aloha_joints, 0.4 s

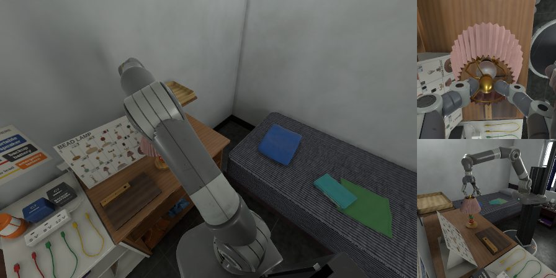R joints -27 39 -27 70 -9 90 139, 698 127 1105, 0 0 -100, -96 -28 0, 24, tips 0 -24 175, 30 96 175, 0 23 178, -30 97 176. Torso joints 779. Base. Camera 12 122 1649, 62 -29 -73, -43 -90 0
[-0.475, 0.675, -0.469, 1.218, -0.165, 1.563, 2.422, 0.16, 0.000, -0.024, 0.175, 0.030, 0.096, 0.175, 0.000, 0.023, 0.178, -0.030, 0.097, 0.176, 0.779, 0.000, 0.000, 0.000]

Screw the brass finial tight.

[-0.475, 0.675, -0.468, 1.219, -0.165, 1.562, 2.422, 0.21, 0.000, -0.028, 0.175, 0.030, 0.120, 0.160, 0.000, 0.027, 0.178, -0.030, 0.121, 0.160, 0.779, 0.000, 0.000, 0.000]
